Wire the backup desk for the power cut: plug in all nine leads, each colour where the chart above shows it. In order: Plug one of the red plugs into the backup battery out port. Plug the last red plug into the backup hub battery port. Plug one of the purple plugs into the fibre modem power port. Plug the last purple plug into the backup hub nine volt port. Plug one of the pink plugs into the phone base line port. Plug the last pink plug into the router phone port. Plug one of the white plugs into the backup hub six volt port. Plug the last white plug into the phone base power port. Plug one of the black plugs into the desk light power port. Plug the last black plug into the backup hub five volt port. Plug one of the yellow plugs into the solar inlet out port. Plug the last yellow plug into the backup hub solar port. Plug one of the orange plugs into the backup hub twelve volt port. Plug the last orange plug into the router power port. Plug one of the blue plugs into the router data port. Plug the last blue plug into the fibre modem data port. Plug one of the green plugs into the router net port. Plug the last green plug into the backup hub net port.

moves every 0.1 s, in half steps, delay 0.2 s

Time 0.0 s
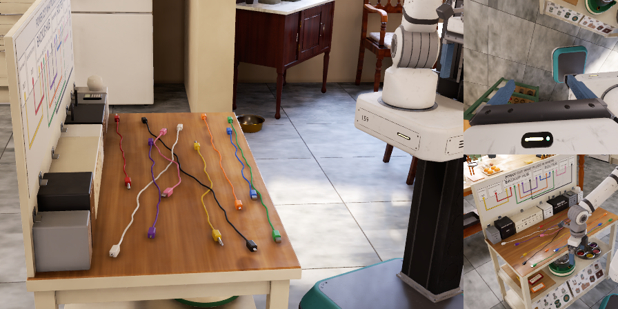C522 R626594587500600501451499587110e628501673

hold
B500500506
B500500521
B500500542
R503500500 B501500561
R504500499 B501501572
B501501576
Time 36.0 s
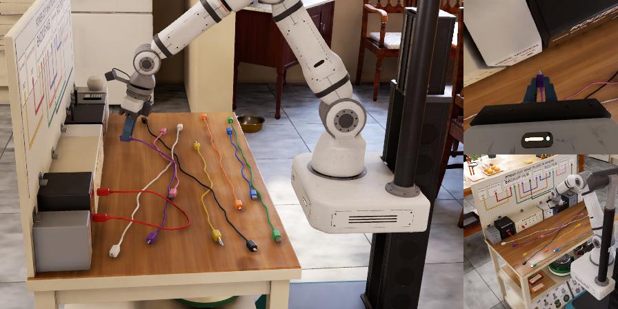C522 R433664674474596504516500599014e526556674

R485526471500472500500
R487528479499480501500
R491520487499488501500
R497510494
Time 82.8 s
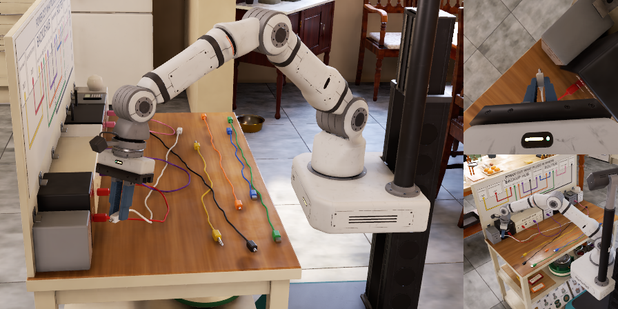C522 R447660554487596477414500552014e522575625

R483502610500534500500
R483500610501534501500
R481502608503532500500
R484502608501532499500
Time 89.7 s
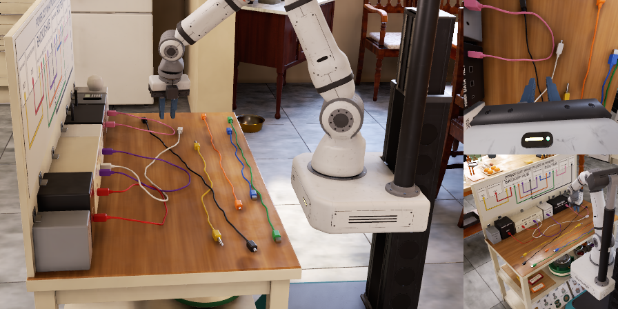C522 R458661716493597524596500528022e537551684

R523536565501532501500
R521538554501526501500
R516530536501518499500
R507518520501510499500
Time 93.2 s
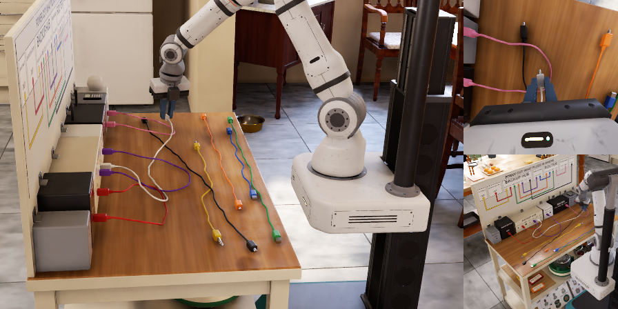C522 R454668736487596523588500547014e531555694

R462488502500460500500
R460492501501460501500
R460496501501460501500
R460498501500462500500
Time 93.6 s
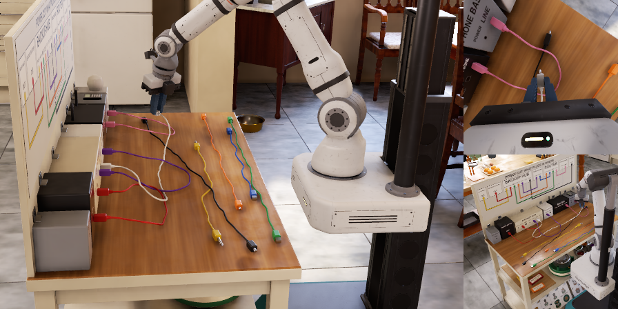C522 R446665736482597518571500571014e529556695

R459498499500462500500
R459498499500460500500
R462498499500460500500
R460498501501460501500
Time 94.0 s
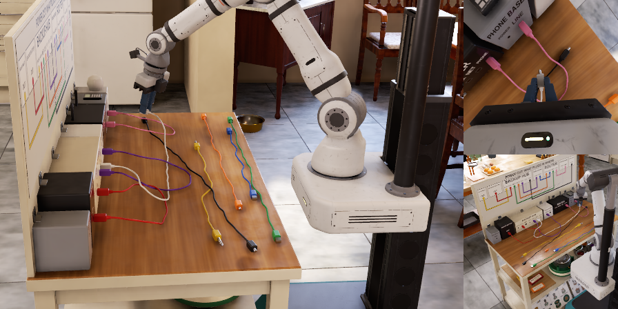C522 R437664736477597512548500588014e525559698

R460500501501460501500
R460498501500460500500
R460500501500460500500
R462504499500462500500
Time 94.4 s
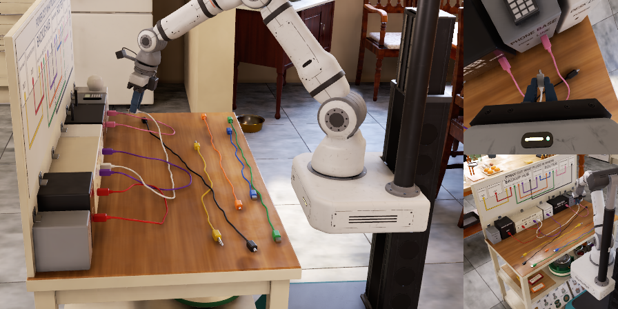C522 R429664736474596505520500598014e521563700

R466514501500466500500
R470524503500472500500
R479526503500482503500
R489520502500490503500
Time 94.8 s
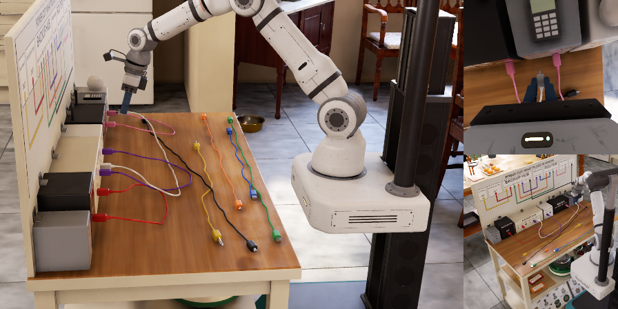C522 R421666736474597498493500600014e515569703

R497510500500496500500
hold
R500500500
hold
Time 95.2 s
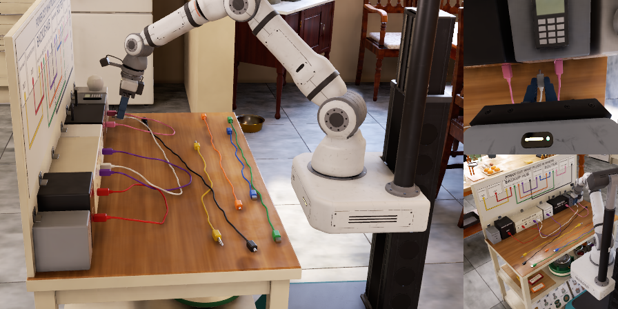C522 R419670737474596496487500599014e511573705

hold
R494500500
R486498499
R479498497
R479500497
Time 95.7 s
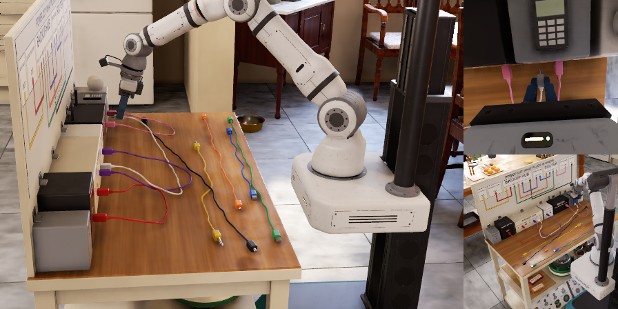C522 R418670737474596496487500599014e511574705

R479500497
R479500497
R475500496
R475500496
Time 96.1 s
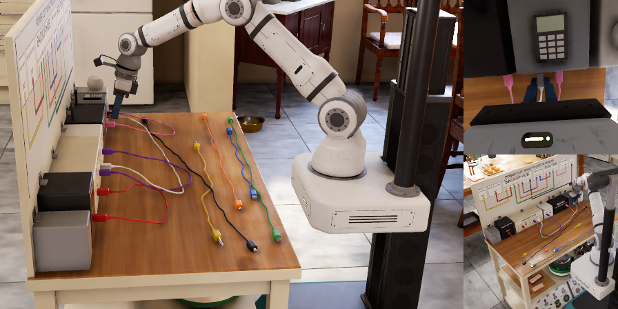C522 R414669736474597496487500599014e508576705

hold
hold
R490500498
R496500498
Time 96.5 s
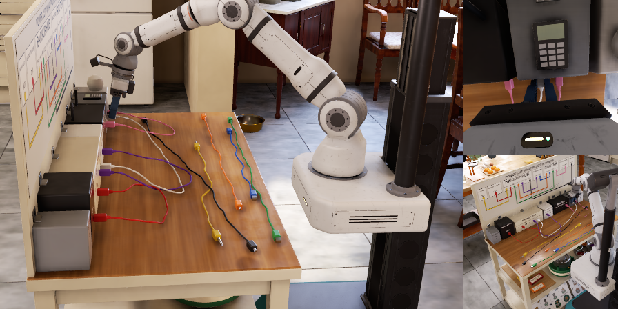C522 R413669736476597496487500599014e506579705

R500500500
R503500500
hold
R504500499
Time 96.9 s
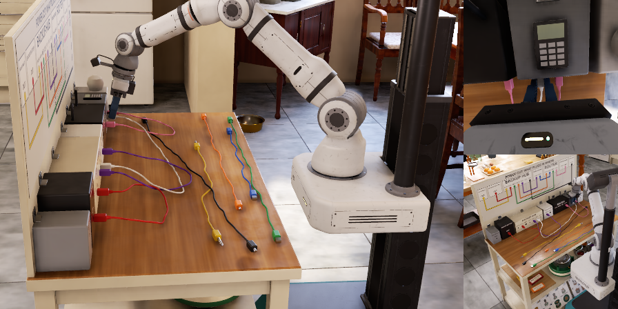C522 R413669736474597496487500599014e507578705

hold
hold
R503500500499500499510
R503500500499500499508
hold
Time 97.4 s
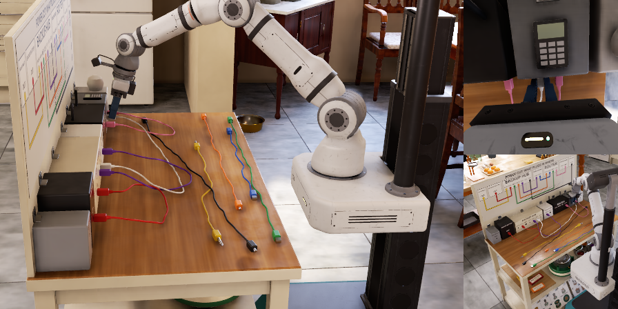C522 R413670736473596497487500599014e508577705

hold
R503490500
R506476500
R508470500500502500500
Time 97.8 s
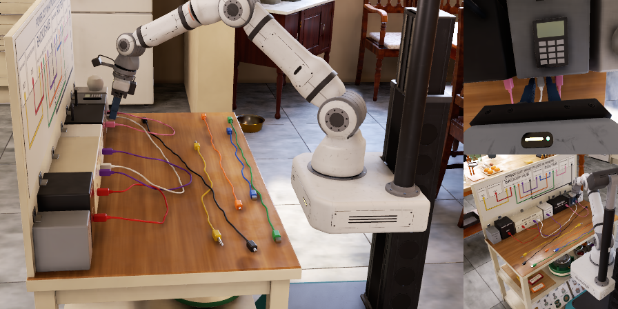C522 R413670736474596496487501599022e508577705

R507478502500508500500
R505486503500516500500
R508484509500526500500
R515484514500534500500
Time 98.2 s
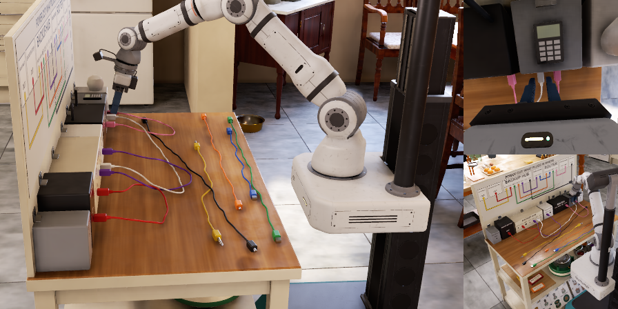C522 R414665736474596497489501599022e510575704

R519488518500540500500
R520492519500540500500
R522494521500540500500
R523494522499540499500
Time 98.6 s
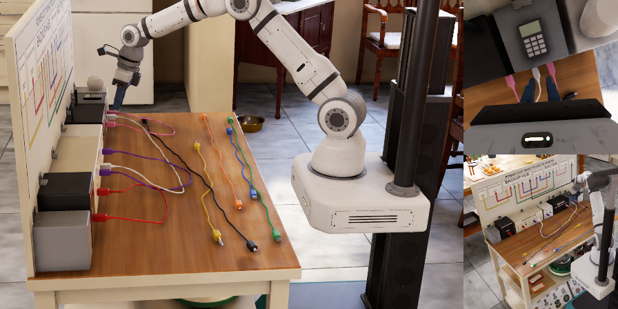C522 R417662739473596503513501599022e512572703

R524496521499540499500
R523498522501540499500
R523500522501538499500
R522500521500538500500
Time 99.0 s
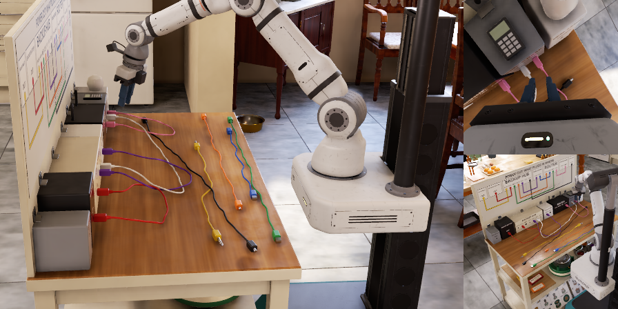C522 R422661743476597510541501591022e515569703

R524500521500540500500
R524502521500540500500
R522508521500540500500
R522516521500540500500
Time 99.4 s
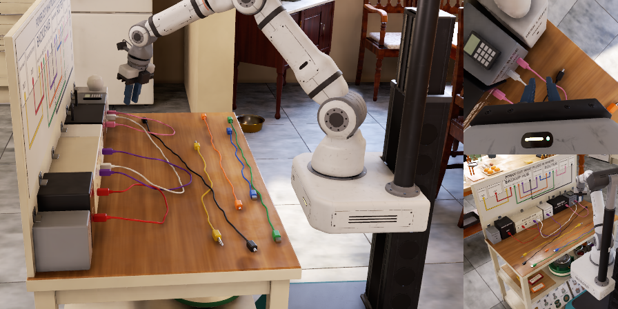C522 R427661748480597517565500576022e516568703

R523524520500540500500
R523528520500538500500
R520530519500536500500
R518526517500530500500
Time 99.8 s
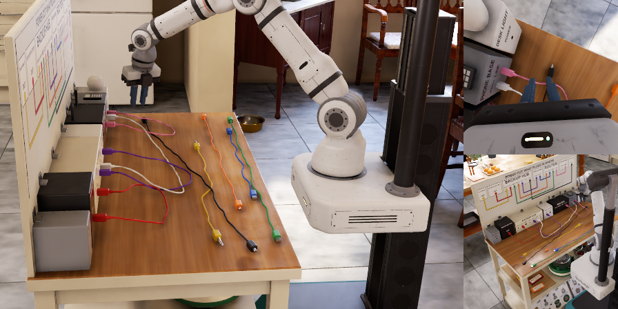C522 R431664752486597522585500553022e516568704

R512518511499522499500
R508508506500514500500
hold
hold
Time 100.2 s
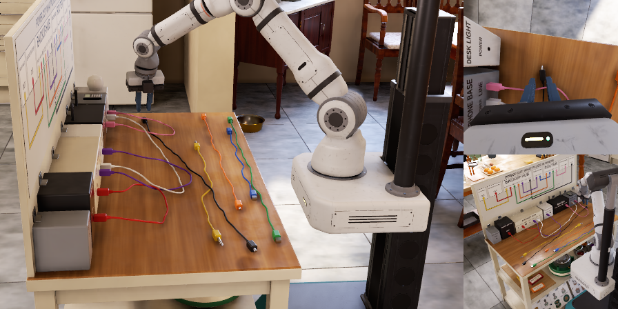C522 R435670756491597524594500533022e515570706

hold
hold
R498512507
R496524514
R496536514499500499500
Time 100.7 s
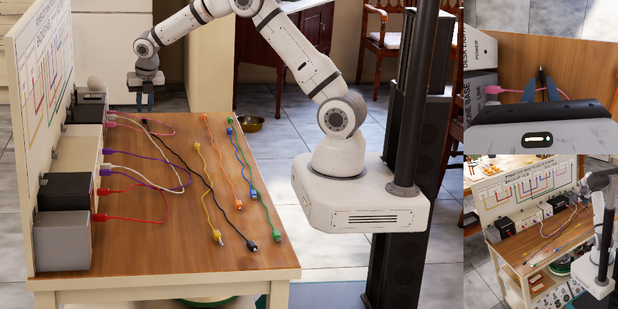C522 R435670756492597525595500531022e515570706

R498536510
R500530500
R502520493
R502512493
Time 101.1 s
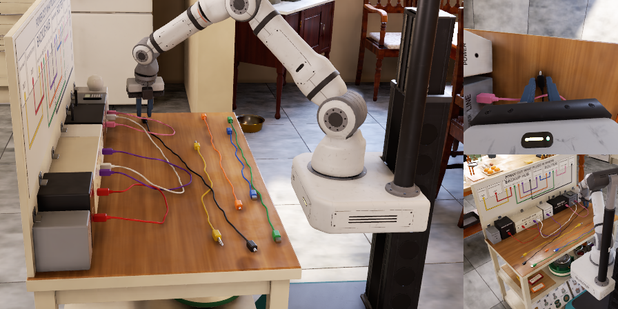C522 R435676758492597524595500531022e512574708

R500510497
hold
R501502499
hold
